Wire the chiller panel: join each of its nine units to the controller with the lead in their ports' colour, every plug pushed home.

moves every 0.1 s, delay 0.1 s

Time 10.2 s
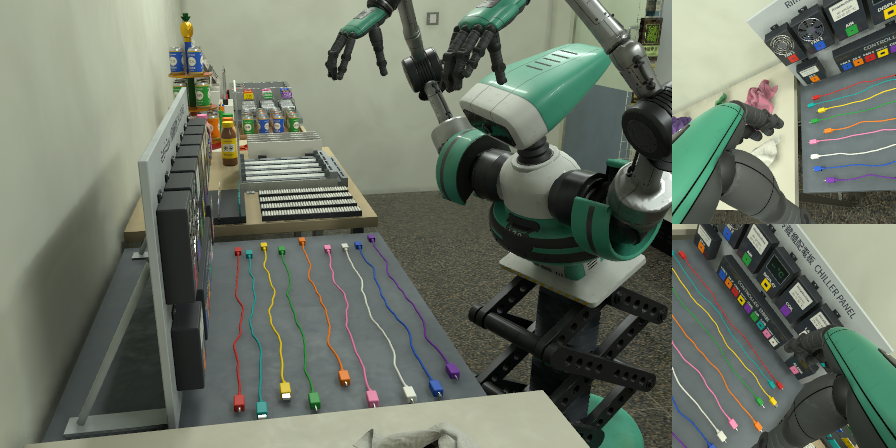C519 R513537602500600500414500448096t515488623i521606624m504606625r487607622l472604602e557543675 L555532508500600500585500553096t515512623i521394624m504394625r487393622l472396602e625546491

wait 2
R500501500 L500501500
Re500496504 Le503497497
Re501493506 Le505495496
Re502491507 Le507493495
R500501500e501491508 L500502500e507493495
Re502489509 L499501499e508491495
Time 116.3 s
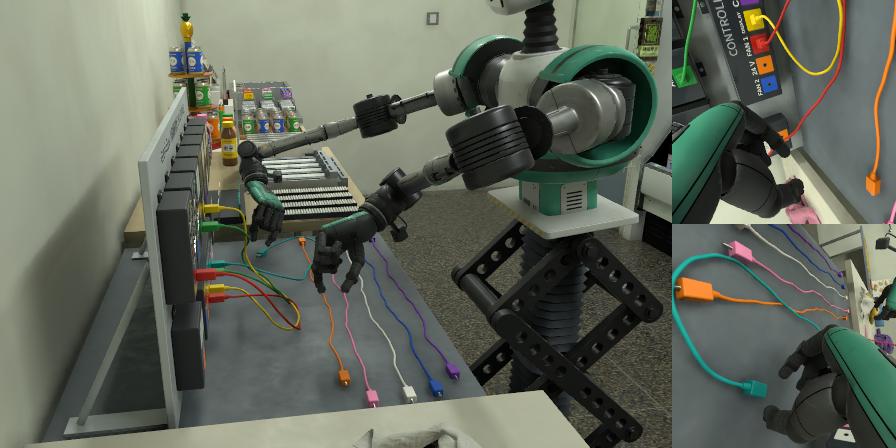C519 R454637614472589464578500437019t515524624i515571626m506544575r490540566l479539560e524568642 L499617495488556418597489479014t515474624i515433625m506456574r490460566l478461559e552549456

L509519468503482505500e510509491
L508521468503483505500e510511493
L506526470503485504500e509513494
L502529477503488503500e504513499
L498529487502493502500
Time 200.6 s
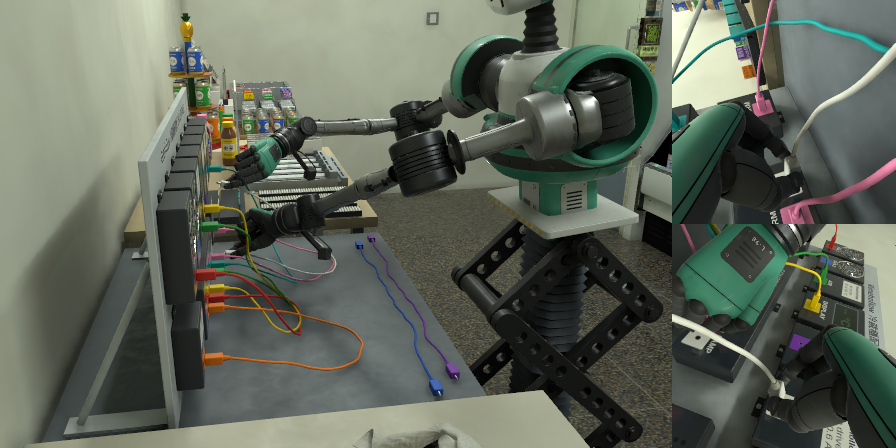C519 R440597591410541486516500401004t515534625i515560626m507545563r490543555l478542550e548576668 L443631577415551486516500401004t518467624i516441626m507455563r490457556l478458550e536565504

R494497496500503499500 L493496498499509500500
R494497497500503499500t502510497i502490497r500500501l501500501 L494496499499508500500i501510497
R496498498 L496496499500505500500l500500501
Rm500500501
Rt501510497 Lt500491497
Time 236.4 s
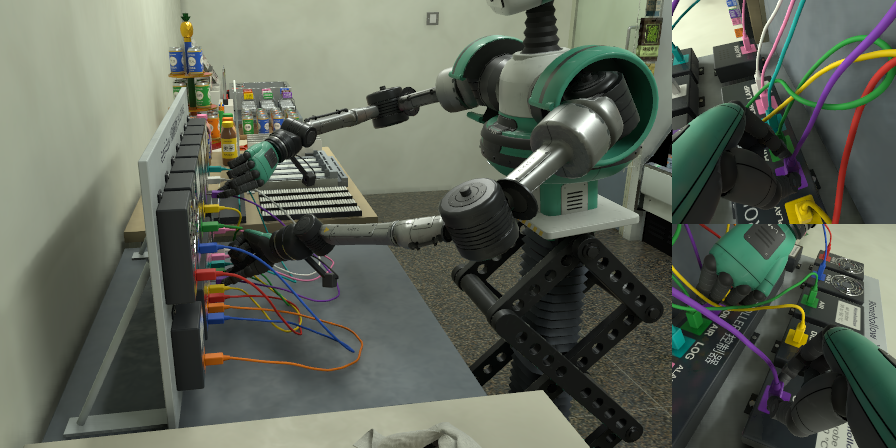C519 R441593564411542485517501401004t515534624i516560625m507545563r490543556l478542551e532565659 L446629536416551483519500402004t515466625i516440626m507455563r490457556l478458551e552577469

Rt500506499i501494498 Lt501484495i502516494r499500499
Ri501493498 Lt501483494i503518493
Ri501494498 Lt501481494i503519493
Rt500508498i501492498
Rt501512496i502489496 Lt502478492i504521491
R497499499t501520493i503481493m500499501r500500501 L496499498t503469486i506531485
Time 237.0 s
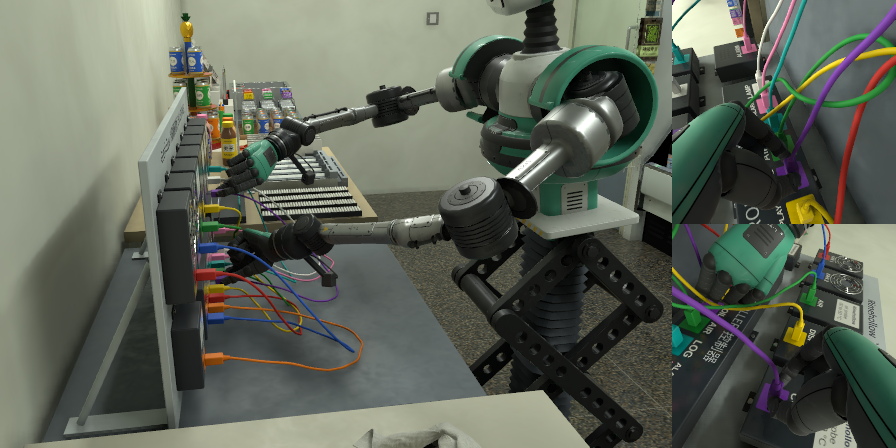C519 R441593564411543485516501401004t515534624i516560625m507545563r490543556l478542551e532565658 L446629536416551483519500402003t515466625i516441626m507455563r489457556l478458551e551577469

R495499499t503528487i505473487e496494498 L494499497t504466484i507534483
R494500499501500500500t503531486i506470485e496494498 L493499497i506534482
R493501500t503530486m500501499r500500499 L492500496499500500500
R493501499501499500500 L492500496t504466484
R492500500 L492499496
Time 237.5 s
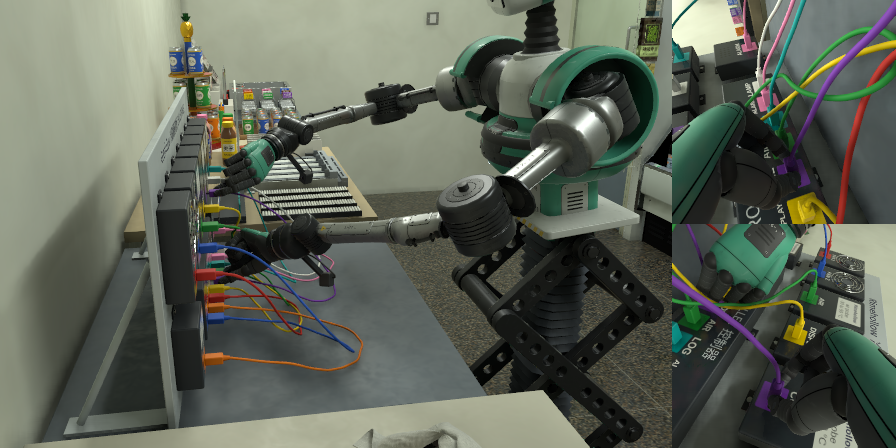C519 R439593564411543486517502401002t515536624i516560625m507545563r490543557l478542551e531563658 L444629536416551484519500402002t516465624i516441626m507455563r489457556l478458551e550576470

R491501500 L490500495
R490502500 L489501494
R490502500 L490501494499500500500
hold
hold
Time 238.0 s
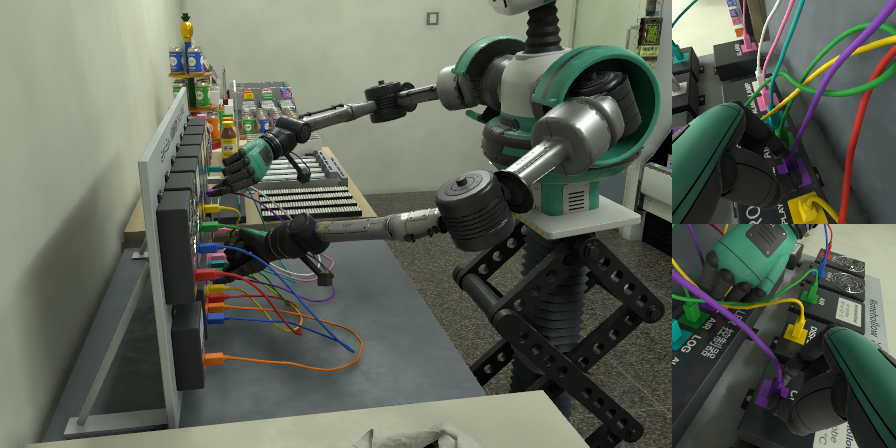C519 R438592564411543485518502402002t516536623i516560625m507545563r490543556l478542551e530562657 L444628536416551484518499402002t517465624i516441626m507455563r489457556l478458551e549574470

hold
hold
Rt502530486i506468484 L489501494t502465483i507535481
L488502494t502464482i507536480
Rt502531485i506468483 L489503494t502464482
R493502499 L489504494
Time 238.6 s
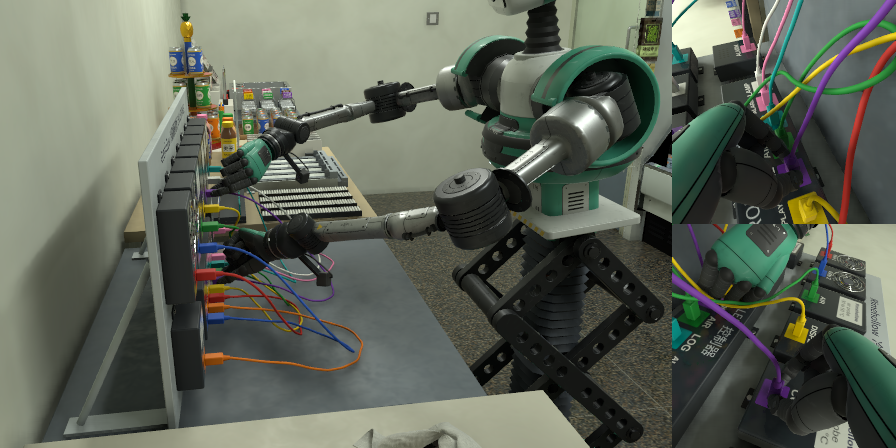C519 R438592564411543485518502402002t516536623i516560625m507545563r490543556l478542551e530562657 L444628536416551484517499402002t518465624i516441626m507455563r489457556l478458551e549574471

L489504494
L489503494
L489500494
L489498494
R493502499501500500500
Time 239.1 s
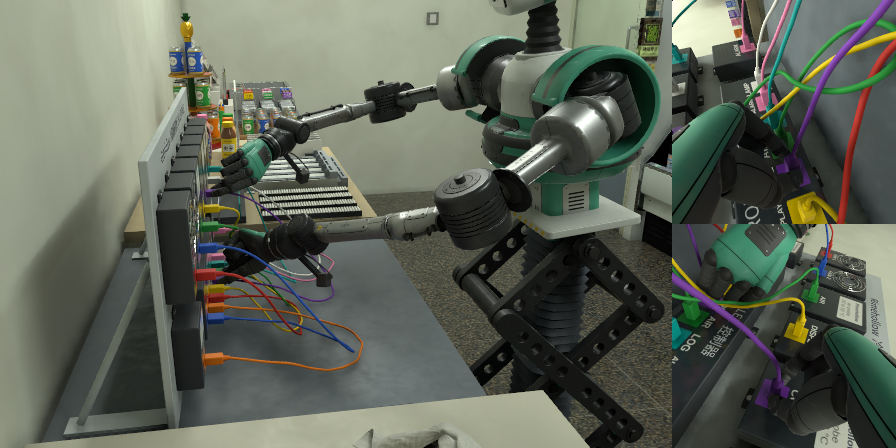C519 R438592564411542485518502402002t516536623i516560625m507545563r490543556l478542551e530562656 L443629536416551484517499402002t518465624i516441626m507455563r489457556l478458551e549574471

R491502499
R490501500 L489502494
R490502500 L489503494
R489502500500500501500
L489503494
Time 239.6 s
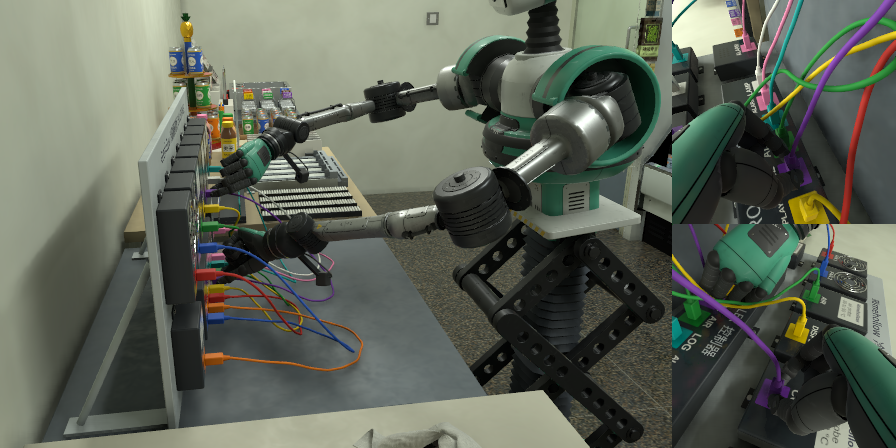C519 R438592564411543485518503402002t516536623i516560625m507545563r490543556l478542551e529562656 L443628536416551484517499402002t519465624i516441626m507455563r489457556l478458551e549574471

hold
hold
L488503493
L487503493
Rt504531484 L488505494499499500500
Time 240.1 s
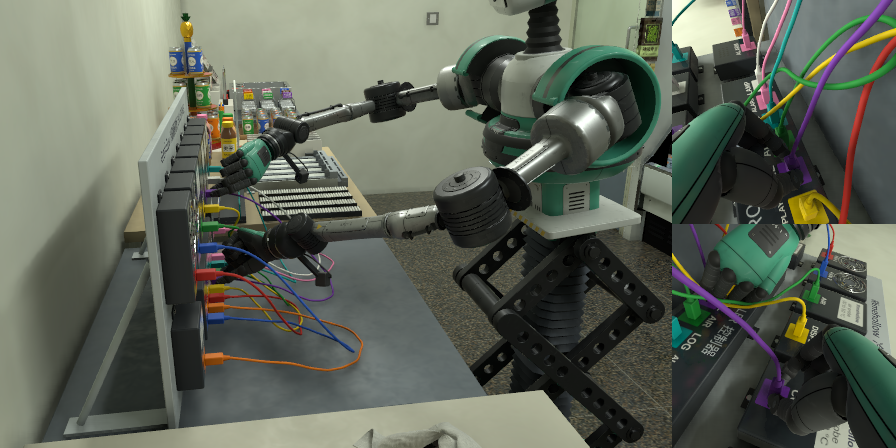C519 R438592564411542485518503402002t516536623i516560625m507545563r490543556l478542551e529562656 L443628536415551484517499402002t519465624i516441626m507455563r489457556l478458551e549574471

L490505494
hold
hold
L490502494
L490500494
R490502500
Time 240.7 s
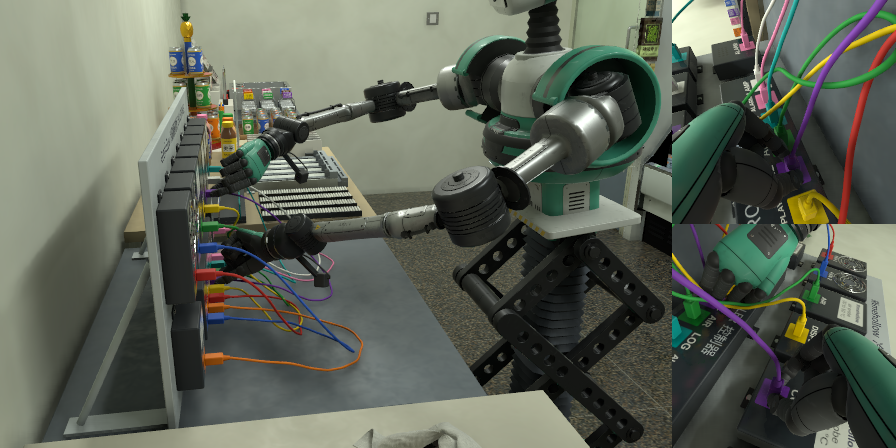C519 R437592564411542485518503402002t517536623i517560625m507545563r490543556l478542551e529561656 L442628536415551484517498402002t519465624i516441626m507455563r489457556l478458551e548573471

hold
L489503494
L489505494
hold
hold
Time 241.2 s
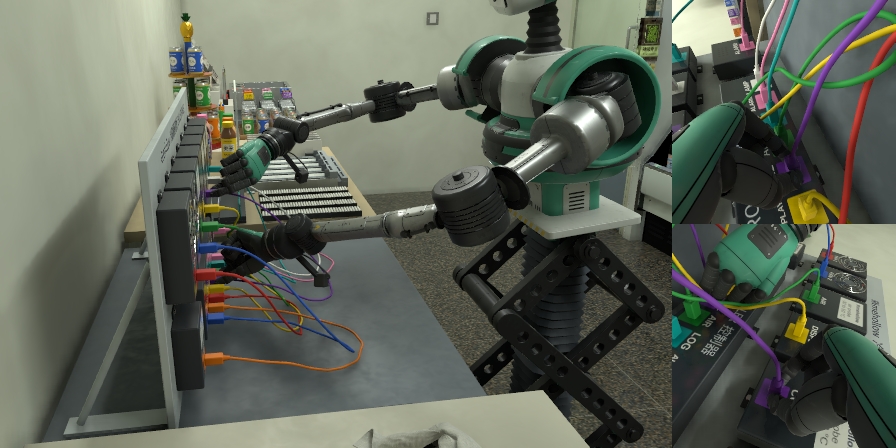C519 R438592564411542485518503402002t517536623i517560625m507545563r490543556l478542551e529561656 L442628536415551484517498402002t519465624i516441626m507455563r489457556l478458551e548573471

L489502494
L489500494
hold
hold
L489502494
L489503494
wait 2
R495502500t501516494i502483494 L494503497t501468485i506532483m500501501r500500501l500500501
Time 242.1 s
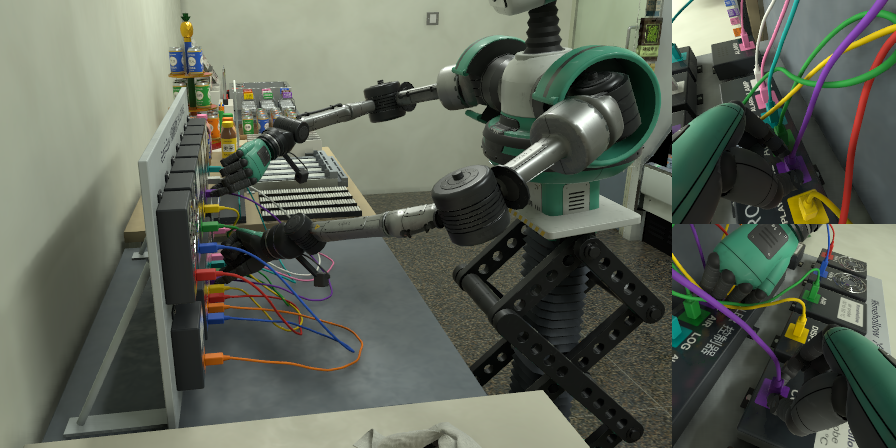C519 R438592564411542485518503402002t517536623i517560625m507545563r490543556l478542551e529561656 L442628535415551484517498401002t519465624i516441626m507455563r489457556l478458551e548573471

R499502500t500501500i500499500 L498502499t498485494i502516493m500501505r500501502l501501503
R500502500t500499500i500501500 L499501500t497505499i500495499m500501508r500501505l501502507
R501501500t500499500i500501500 L500500500t497513500i499487500m499501509r500502505l501502505
R502500500t500499500i500501500 L501499500t497514500i499486500
R503498500t500498500i500502500 L503497501i499488500r500500502l500500503
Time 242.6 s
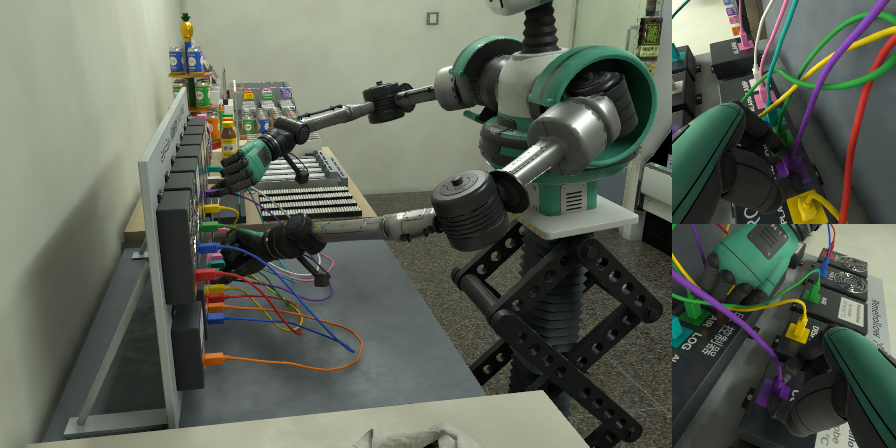C519 R438593564410542485518503402005t516534623i516563625m507545563r490543556l478542551e530562657 L442629535416551483518498402008t516470624i516437625m507456571r490458561l479460556e549574471

R505495500t500489500i500509500m500498503r500500503l500498502 L508491502i499489500m500500502r500500502l500500504
R506491501t499488500i499509500m500498507r500499504l501497503 L514485502501499500500i499489501m500500501
R511489503500500499500t499491501i499506500m500499508r500498507l501498505 L526484497502493502500i500498501r500500502l501500503e520512482
R517489504500501498500m500500506l500500504 L539486493504488503500t500499500i500503500e533526481
R524493507500501496500m500500505r499501503l500500503 L546486490505485503500t501498500r500500501
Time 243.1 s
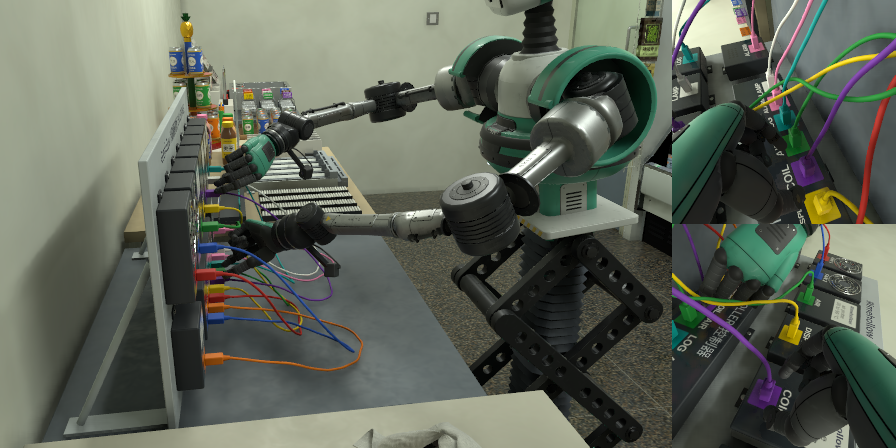C519 R441589564411542485518503402020t515522624i515572625m507543569r490541560l479539554e531561659 L449623536416550481522500402025t514480624i515423625m506457574r490459564l478461561e553576466

R528497509499501495500r500500502 L547485488505484503500i500504500r500501501l500500499
R530500511499501494500r500500502l501499502 L543481484504486502500
R530501511499501493500r500499502l500500502 L538475479503488500500l500500498
R529498513500501493500l500500502 L530469474502492498500
R528496515500501493500r500499501 L523466470501496496500
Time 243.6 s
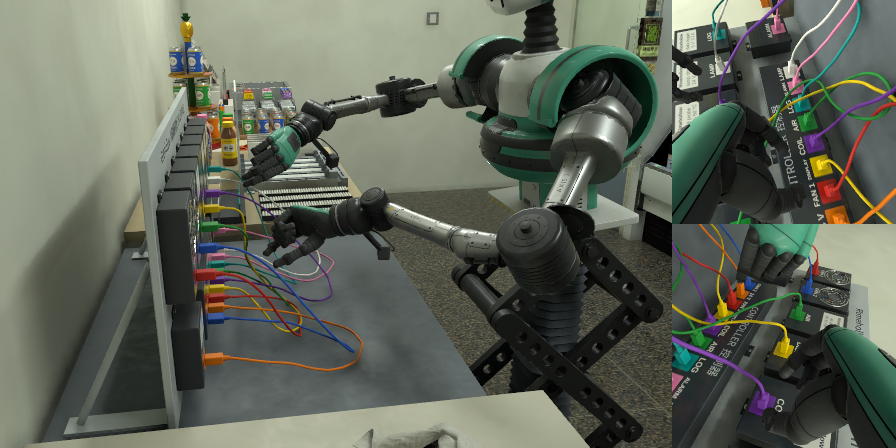C519 R455588569415550486516500401021t515521625i515572625m507543574r490541565l479539558e539560668 L472614528421550465545509411021t515478624i515428625m506457574r490460566l479461560e572585456

R524492518500501493500 L516462468500499494500
R520489521501500493500 L511461467500501493500
R515486524501500494500 L509460467500502493500
R511485524501500494500 L508460467500502492500
R507485521502500495500 L508461468500502492500
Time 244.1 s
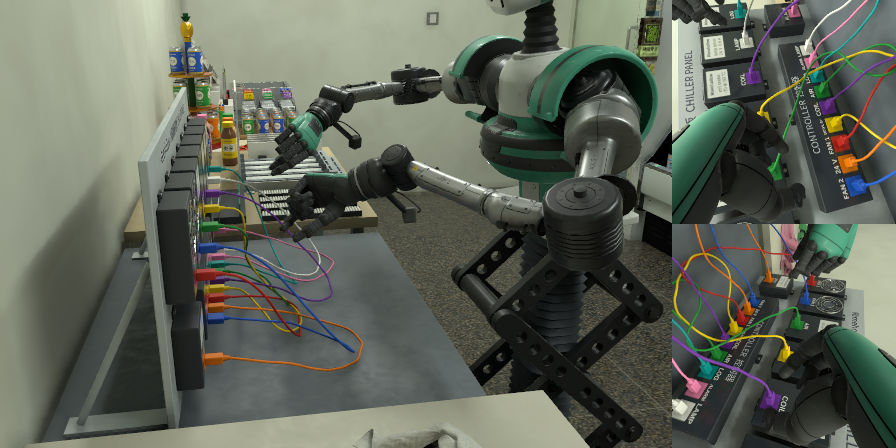C519 R468584580421560488515499401021t515521625i515572625m507543574r490540566l478539560e549553677 L481594511427557464548505412021t515478624i515428625m506457574r490460566l479461560e580568442

R504487519502499496500 L507464470500502493500
R501489515501499497500 L506471476500502495500
R500492512501500498500 L504478482500501496500
R500495506 L502488490
hold
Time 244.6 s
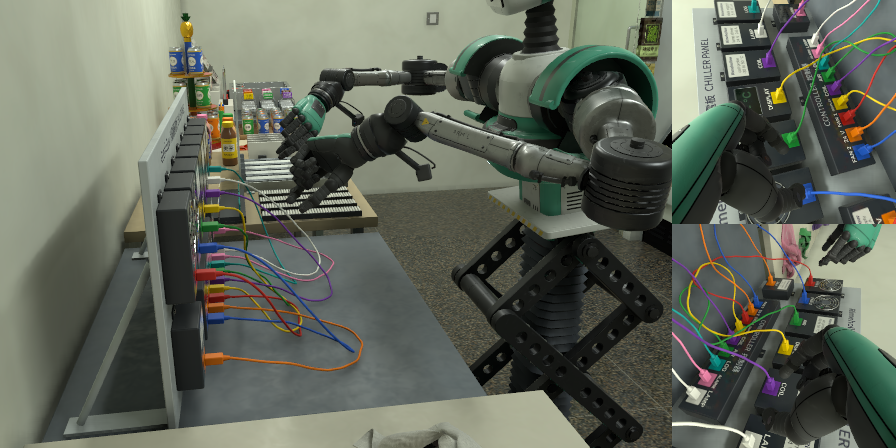C519 R470578589425566488515500401021t515521625i515572625m507543574r490540566l478539560e555549681 L485578497432565466545500411021t515478624i515428625m506457574r490460566l479461560e589554435

R500499500500500499500
hold
hold
R500500500
hold
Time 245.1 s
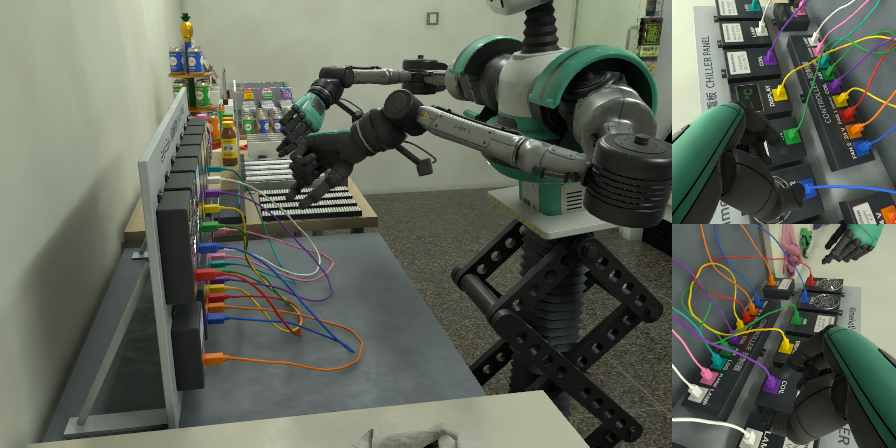C519 R470577589426566489515500401021t515521625i515572625m507543574r490540566l478539560e555548681 L485577496433566466545500411021t515478624i515428625m506457574r490460566l479461560e589554435

hold
hold
hold
hold
hold
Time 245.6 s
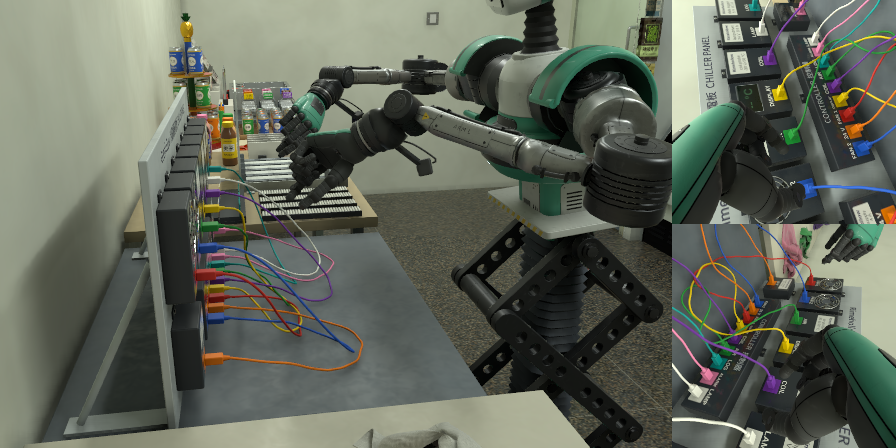C519 R470577589426566489515500401021t515521625i515572625m507543574r490540566l478539560e555548681 L485577496433566466545500411021t515478624i515428625m506457574r490460566l479461560e589554435

done
